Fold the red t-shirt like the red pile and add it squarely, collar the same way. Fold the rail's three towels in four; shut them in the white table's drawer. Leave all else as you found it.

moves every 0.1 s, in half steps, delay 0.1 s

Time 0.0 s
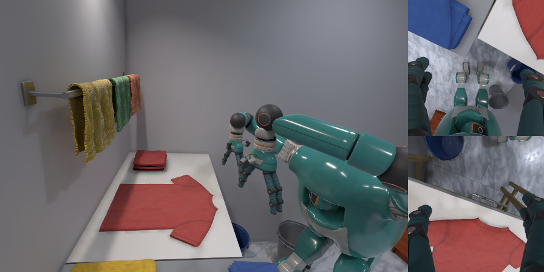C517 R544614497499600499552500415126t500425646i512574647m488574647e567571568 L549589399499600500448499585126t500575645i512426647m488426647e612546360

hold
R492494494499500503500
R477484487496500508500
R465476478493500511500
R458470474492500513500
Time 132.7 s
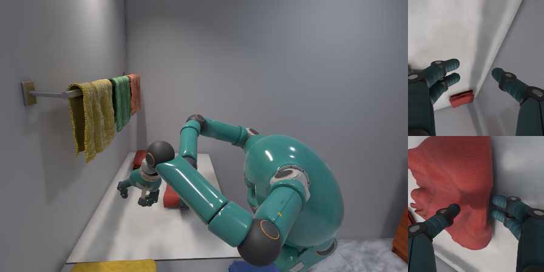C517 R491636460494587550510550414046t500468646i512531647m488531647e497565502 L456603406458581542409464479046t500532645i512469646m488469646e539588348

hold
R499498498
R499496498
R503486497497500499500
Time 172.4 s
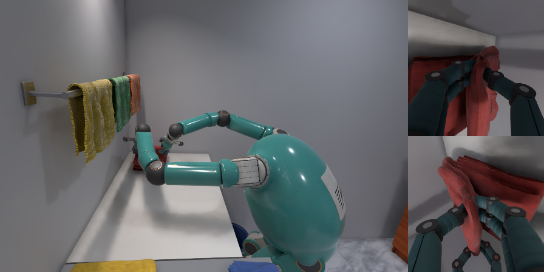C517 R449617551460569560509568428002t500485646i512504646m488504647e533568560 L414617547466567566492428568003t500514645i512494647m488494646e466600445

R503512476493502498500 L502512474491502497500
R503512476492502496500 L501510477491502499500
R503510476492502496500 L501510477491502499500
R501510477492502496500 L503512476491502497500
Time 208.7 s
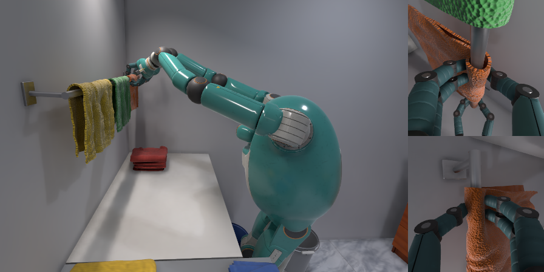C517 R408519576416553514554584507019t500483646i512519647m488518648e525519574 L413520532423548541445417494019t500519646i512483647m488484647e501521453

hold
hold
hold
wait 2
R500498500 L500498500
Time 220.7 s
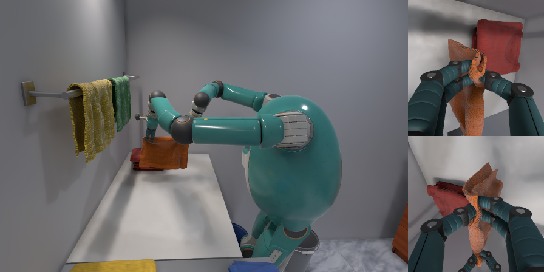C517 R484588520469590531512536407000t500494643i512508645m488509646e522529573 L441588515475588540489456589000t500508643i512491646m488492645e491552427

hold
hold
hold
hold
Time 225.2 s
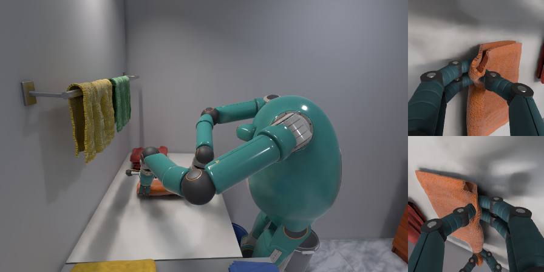C517 R490633474469587537511542410000t500494643i512508645m488509646e513560525 L445633469476586546490451587000t500509643i512491646m488492645e505578384

R503514472 L503516472
R503512472 L503514472
R503512472 L503512472
R503510476 L503510476502500499500
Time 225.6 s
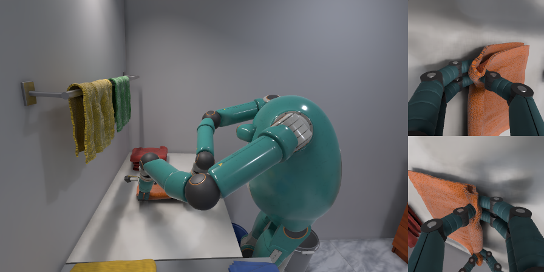C517 R491636468469587537511542410000t500494643i512508645m488509646e515562518 L446637462476586546490451587000t500509643i512491646m488492645e508579380

R502506487 L501504485
R501502496
hold
hold
Rm500483492
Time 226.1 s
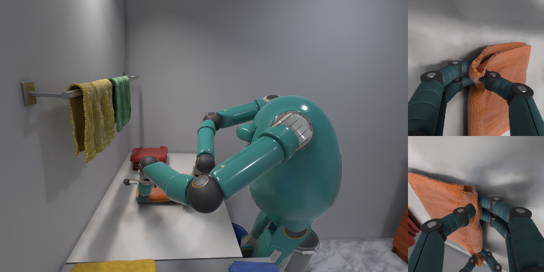C517 R491638465468587537511542410000t500494643i512508645m488509646e517564514 L447637460477586546490451586000t500509643i512491646m488492645e510579377

Rt500508495i500493496m500491495 Lt500491495i500508496m500508496
Rt500492500i500507500m500505499 Lt500506501i500494500m500493500
Rt500481502i500517501m500515500 Lt500517502i500484501m500483501
Rt500479503i500518502m500517501 Lt500519503i500483501m500482501
hold
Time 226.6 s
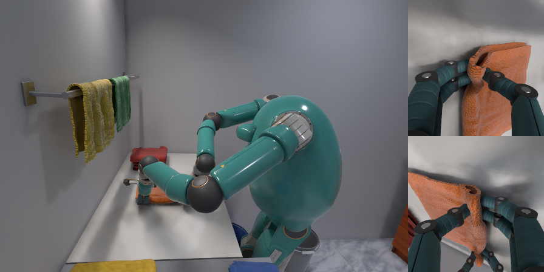C517 R491638465468587537511542410018t500482644i512518646m488517646e517564514 L447637460477586546490451586019t500518644i512482646m488482646e510579377

Rt500494501i500505501 Lt500506500i500494500m500494500
Rt500499500i500501500m500502500 Lt500501500i500498500m500499500
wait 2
R500498500
hold
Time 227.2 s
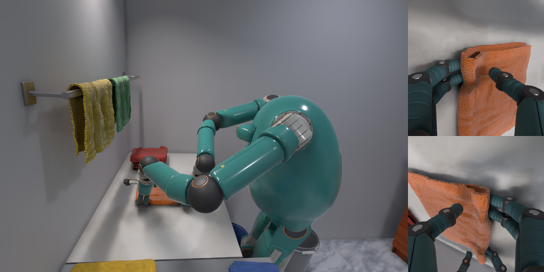C517 R491638465468587537511542410037t500473645i512526647m488526647e516564514 L447637460477586546490451586036t500527646i512474647m488474646e510579377

L500498500
hold
hold
R500498500
R501496497 L499498498
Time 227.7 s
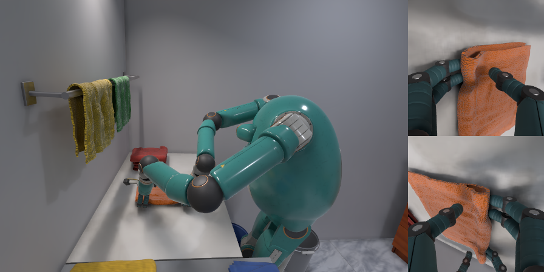C517 R491637465468587537511542410037t500473645i512526647m488526647e516563514 L447637460477586546490451586036t500527646i512474647m488474646e510579377

R501488485 L501488485
R503480472499500498500 L503478472497502499500
R504474467 L504476467
R504476473499500498500 L504476473
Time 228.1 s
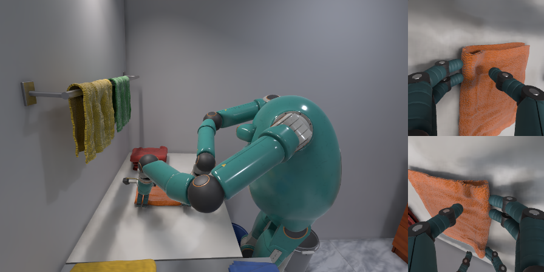C517 R492635462469588537511542410037t500473645i512526647m488526647e517562512 L447635457477586546490451587036t500527646i512474647m488474646e511577375

R501478483497500499500 L503478482497500499500
R500480494 L501478491497498499500
R502480506497494499500 L503480495497494497500
R502480514497490497500e488478527 L509480495496490495500
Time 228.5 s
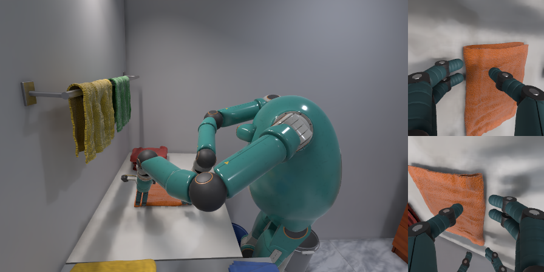C517 R492630458470588536511541409037t500473645i512526647m488526647e517560509 L448630452477587544489452587036t500527646i512474647m488474646e511573371

R503480522498484494500 L515480493496484495500
R505480528498476494500 L519478494496478493500
R505480534497470492500 L527482491495472491500
R502480539497468492500 L531480492495468491500
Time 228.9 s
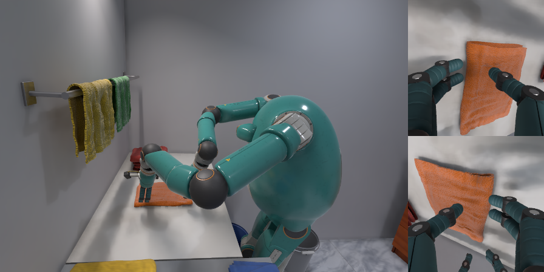C517 R493625462468590530524538411037t500473645i512526647m488526647e514556517 L451625451476589539477456587036t500527646i512474647m488474646e511570370

R503486541499466492500 L534484493494466489500
R504490543499464492500 L537488496496464489500
R501494542499466492500 L536494501497466491500
R501498540499468492500 L535498503497468491500
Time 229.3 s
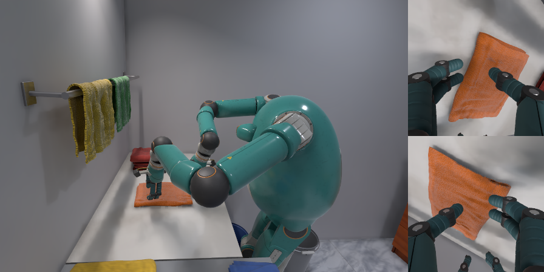C517 R494622471467592520549535420037t500473645i512526647m488526647e512551532 L458622449474592530452461579036t500527646i512474647m488474646e512568368

R501500540499468492500 L536500507497468491500
R501502540501468491500 L537502511499468490500
R499502542501468491500 L539502517499468492500
R499502542501470491500 L539502517499468492500
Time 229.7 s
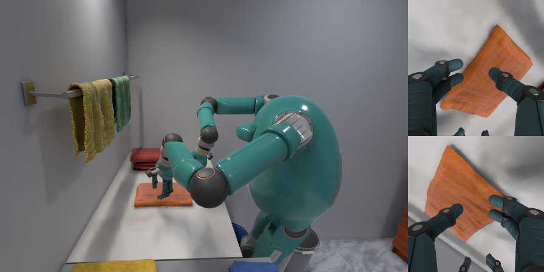C517 R494622480468594512569532435037t500473645i512526647m488526647e512549545 L466622451475594522432467565036t500527646i512474647m488474646e511570369

R499502542501470491500 L538500519499468492500
R498502539501468491500 L537502522499468492500
R495502537500470494500 L535502522499470492500
R495504535500472494500 L534502520500470494500
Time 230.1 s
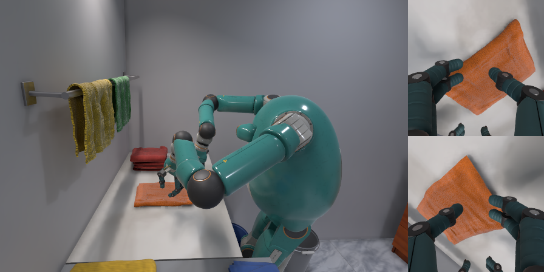C517 R493622489472596506584527454037t500473645i512526647m488526647e514547557 L475622455476596515416471546036t500527646i512474647m488474646e510573374

R495504529502472493500 L534504520500472494500
R496502525503472495500 L532506519500472494500
R494504521501474496500 L529506518500474494500
R494510519501476496500 L527508517502476493500
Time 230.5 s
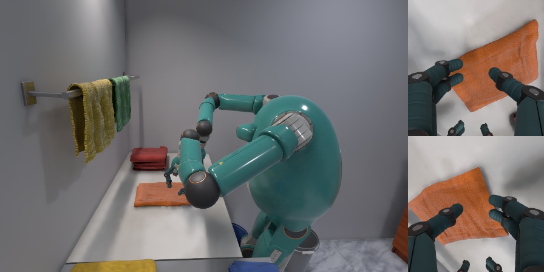C517 R492623495475597501593524474037t500473645i512526647m488526647e517545566 L482623459478597510407476526036t500527646i512474647m488474646e508578380

R494514519503478495500 L524512515503478495500
R494516515503478495500 L521516514501478496500
R494516513501480496500 L521518512501480496500
R496516512501482496500 L519518513501482496500
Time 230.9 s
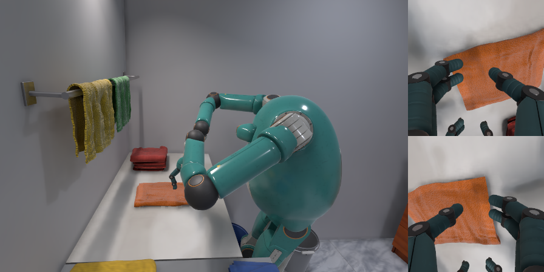C517 R491625499479598498597521491037t500473645i512526647m488526647e519545569 L488625462480598508403480509036t500527646i512474647m488474646e508582385

R495518510501482497500 L517516513501482496500
R494518508499484498500 L517518513501482496500
R494518508501484497500 L516518511501484497500e500512513
R496516508501486497500 L514516510501486497500e499504509
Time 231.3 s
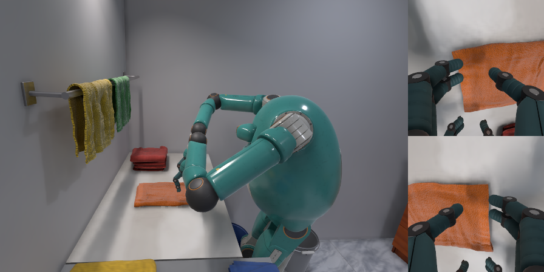C517 R490629501482598496598518505037t500473645i512526647m488526647e520547571 L492629465483598506402483495036t500527646i512474647m488474646e508587389

R499510503499492498500 L509508508501492497500e497500505
hold
R500500500500500500500
hold
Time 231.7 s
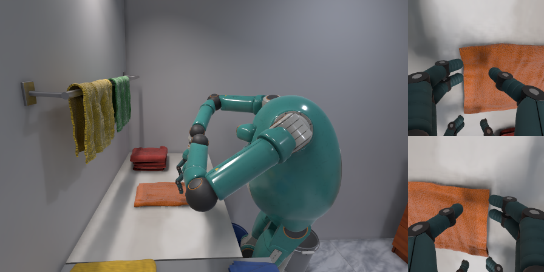C517 R489632502484598495598517512037t500473645i512526647m488526647e520548572 L494631467484598505402484488036t500527646i512474647m488474646e508587390

hold
hold
R499504498499500498500t500502500i500498500m500499500 L500504500501500497500t500498500i500502500m500501500
R498506494499500496500t500508498i500493498m500494499 L497510499501500496500t500492498i500506499m500506499
R499510492498500494500t500502500i500498500m500498500 L497512499501500496500t500498500i500502500m500501500
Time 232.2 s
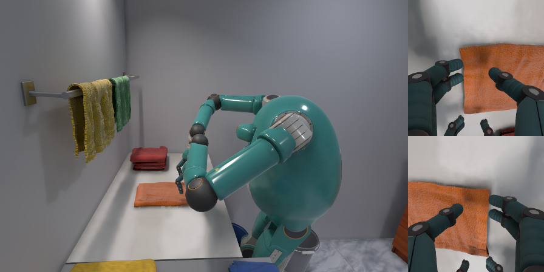C517 R489632502484599495598517511036t500473645i512526647m488526647e520548572 L494632467484599506402485489036t500527646i512474647m488474646e508587390

R499512492498500494500t500508497i500493498m500493498 L498514501501500496500t500492498i500507499m500506499
R497514492499500492500t500498501i500501501m500501501 L498516501500500494500t500502501i500500501m500500501
R498516494499498492500t500498501m500500501 L497518499499500492500
R499520496497500492500 L497520499500500494500i500498500
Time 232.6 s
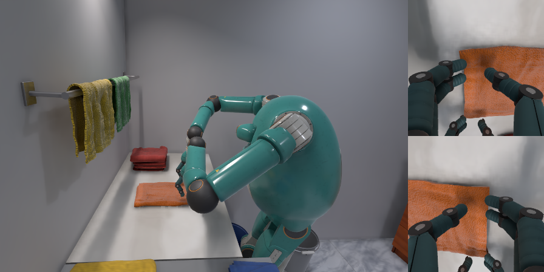C517 R489634500489599494599512511025t500479644i512520646m488521646e519550570 L493635467488599506401489489025t500520644i512479646m488479646e509588390

R499522498497500492500 L498520501501500496500
R499520498 L498518501
R500518500 L500516500
R500518500 L500516500
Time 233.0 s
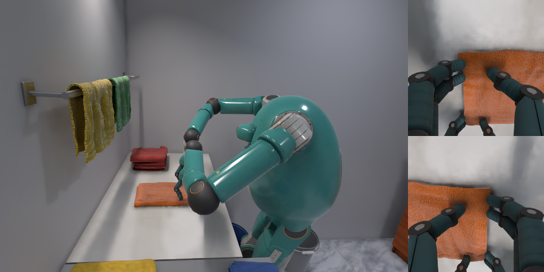C517 R489639500494600492599507512030t500476645i512523647m488523647e519553568 L493639467492600506401493488030t500524646i512477646m488477647e510590390

R500516500 L500514500
L500512500
Re497500497 Li500498502
Li500497503
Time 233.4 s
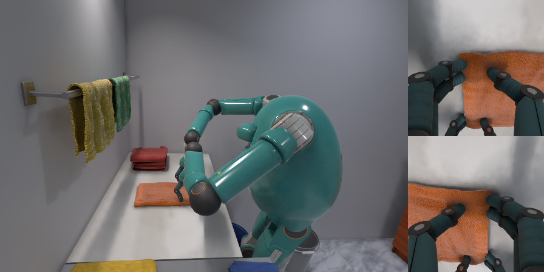C517 R489640500493599492599508512030t500476645i512522646m488523647e519554568 L493640467492600506401493488029t500525646i512479645m488477647e510590390

Ri500501501 Lt500499500i500496503
Rt500503501i500497501m500495500 Lt500495500i500500503m500505500
R498510501t500504501i500496501m500494500 L493510498i500501502
R496510499m500494500 L491510499t500494500i500502502m500506500
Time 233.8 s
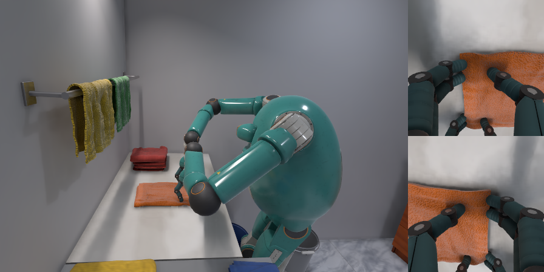C517 R489640500493599492599508512029t500476645i512522646m488522647e519554568 L493640467493600506401493488028t500524646i512480645m488478647e510590390

R494512500t500505500i500496501m500494500 L489510497t500494500i500498502m500506500
R494512500t500505500i500495500m500494500 L489510497t500494500m500506500
R494510500t500505500i500495500m500494499 L489510497t500494499i500497501m500506499
R494510500t500499500i500495500m500493499 L489510497t500494499m500507499
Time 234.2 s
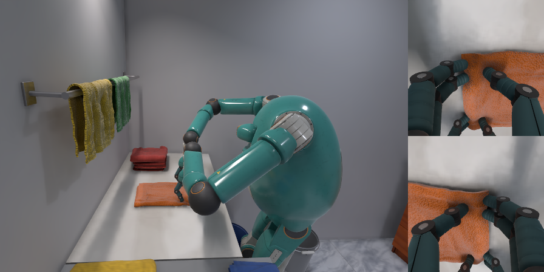C517 R487640499493599492599508511018t500481645i512517646m488515647e519554567 L492640467493600506401493489019t500518646i512480645m488483647e510590390

R494510500t500499500i500496500m500493499 L488510496t500494499m500507499
R494510500i500496500 L488508496i500497501m500507499
R492508501i500496500m500494499 L488508496t500495500m500502499
R492508501m500494499 Lt500496499i500500501m500506498
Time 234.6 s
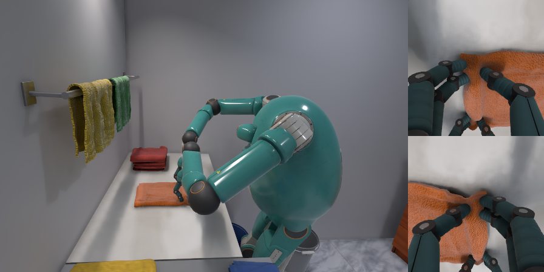C517 R486640499493599492599508512011t500484644i512512646m488511647e518554567 L491640467493600506401493489014t500514646i512479645m488485648e510590390

R490508501i500496500m500494499 L491508497t500488495i500508499m500513495
R490508501m500494499 L488508496t500481489i500515496m500521491
Ri500496500m500493499 Lt500479488i500516495m500523490
Ri500496500m500493499
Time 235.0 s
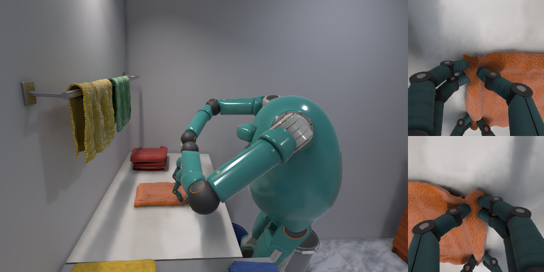C517 R485640499493599492599508512007t500484644i512508646m488508647e518554566 L489640467492600506401493489005t500507643i512484644m488486647e509589390

Ri500496500m500493499 Lt500484492i500509497
Rt500497501i500496500
Ri500495500
Ri500495500 Li500510497m500521491
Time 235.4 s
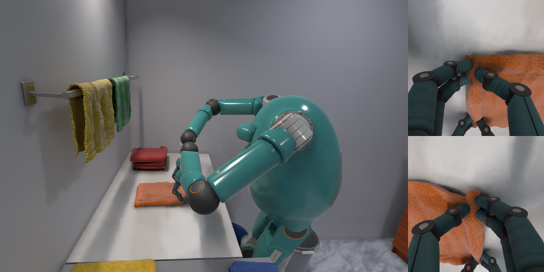C517 R485640499493599492599508512006t500482644i512505647m488505648e518554566 L489641467492599506401493489002t500506642i512486643m488487647e509589390

Rt500503500i500497499m500493497 Lt500484491
Rt500512496i500491495m500487493
Rt500520491i500485491m500481489
Rt500522490i500485491m500482490
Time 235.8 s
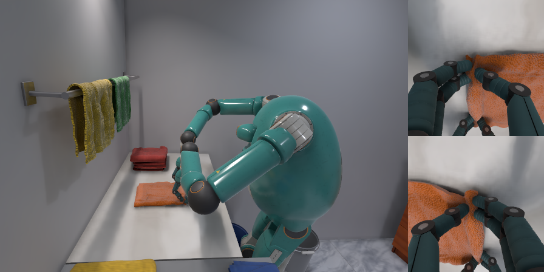C517 R484640499493599492599508512002t500482644i512502646m488501647e518554566 L489641467492599506401493489002t500506643i512486644m488487647e509589390

Rt500521491
R501502502t500520491 L497500497
R499496503 L495494497
R496488501 L495488497
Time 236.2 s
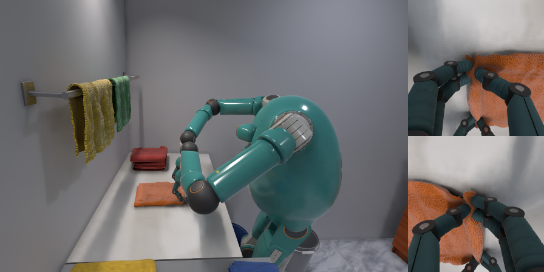C517 R484640499493599492599508512000t500484644i512501645m488500646e518554566 L488640466492599506401493488001t500506643i512487644m488487647e509589390

R496482501 L495482497
R494478502 L495476497m500522491
R494476502 L496474499
R494476500 L496476499t500483491
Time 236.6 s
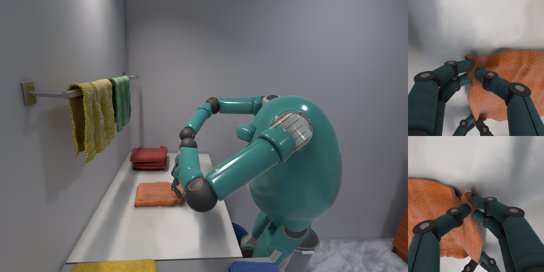C517 R483636499493599492599507512000t500484644i512500645m488500646e518552566 L487636466492599506401493488001t500506643i512487644m488488648e508587390

R496478499 L496480499i500510497m500522490
R496482499 L496482499
R496486499 L496484499t500482490i500510496
R498492501 L497492499
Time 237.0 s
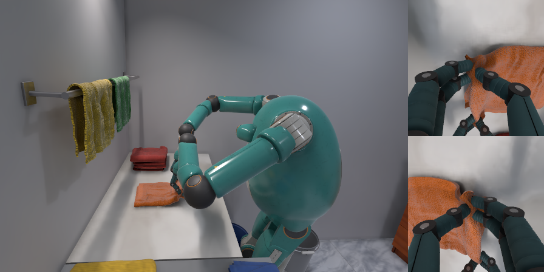C517 R482631499494599492599507512000t500484644i512500645m488500646e518549566 L486631466492599506401493488001t500506643i512488644m488488648e506585390

Li500510496
hold
hold
R494496500 L496496499
R487492500 L489490497
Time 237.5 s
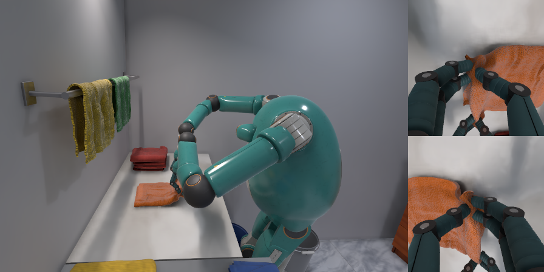C517 R482630499494600492599507512000t500484644i512500645m488500646e518548567 L486630466492599506401493488001t500506643i512488644m488488648e506584390

R482486497 L482486497
R482484497 L480484498
R480482498 L480482496
R480484498 L482484496
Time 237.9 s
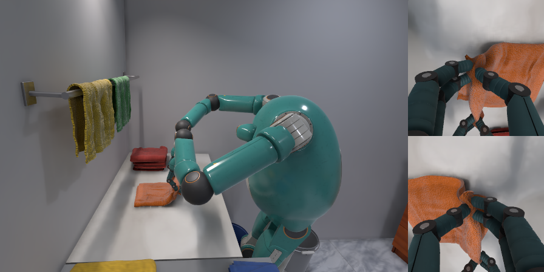C517 R478627498494600492599507512000t500484644i512500645m488500646e517547565 L482627466492599506401493488001t500506643i512488644m488488648e505582391

R482486497 L482486497
R485490499 L487488498
R492494501 L493494498
hold
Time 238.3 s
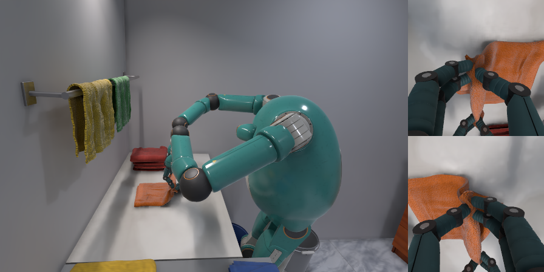C517 R475624498494600492599507512000t500484644i512500645m488500646e516546564 L479624465492599506401493488001t500506643i512488644m488488648e504580391

hold
hold
R507506502 L506504500
R511510503 L513510502
R516512503e501498504 L516512503
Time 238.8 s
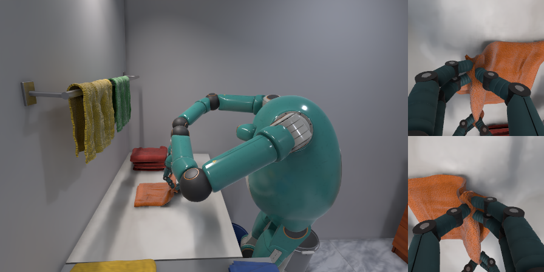C517 R476624498494600492599507512000t500484644i512500645m488500646e516546564 L479624465492599506401493488001t500506643i512488644m488488648e504580391

R516514503 L517514501
R518516503 L517516501
R520522502 L520520502
R520522502 L520522502
